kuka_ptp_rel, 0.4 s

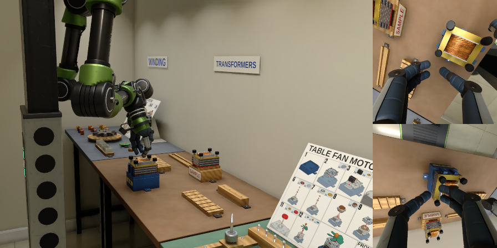R joints -56 -28 123 -27 -104 -48, 236 -62 984, 12 27 -95, -25 94 24, 16, tips 0 -16 145, 12 16 146, -12 17 147. L joints -30 -19 117 25 -110 51, 291 61 985, 25 -4 -97, -93 -30 -22, 17, tips 0 17 145, 12 -17 147, -12 -17 147. Torso joints 833. Base. Camera -216 -1375 1340, 44 88 -17, 90 -44 2

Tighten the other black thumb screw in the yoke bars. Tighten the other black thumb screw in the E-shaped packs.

R: PTP_REL {A1 10.54, A2 -1.80, A3 1.98, A4 18.33, A5 0.63, A6 34.54}
R: GRIP(16.7)
L: PTP_REL {A1 -5.27, A2 -8.08, A3 5.60, A4 -19.12, A5 5.56, A6 -41.89}
L: GRIP(16.7)
